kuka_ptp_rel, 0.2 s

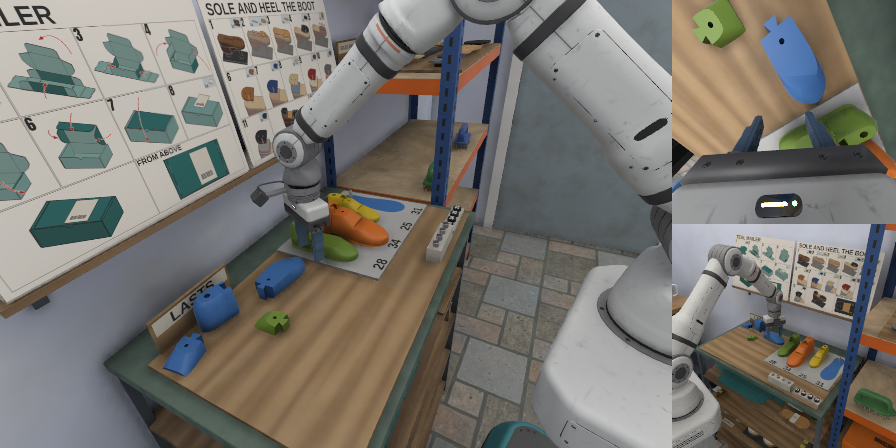R joints -17 41 92 0 47 -58, 621 171 82, 0 0 -100, 97 -26 0, 60. Torso joints 482. Base. Camera 145 565 501, 61 -61 -51, -73 -68 -7

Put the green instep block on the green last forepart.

PTP_REL {A1 -2.33, A2 -0.14, A3 0.30, A4 0.03, A5 -0.17, A6 -15.08}
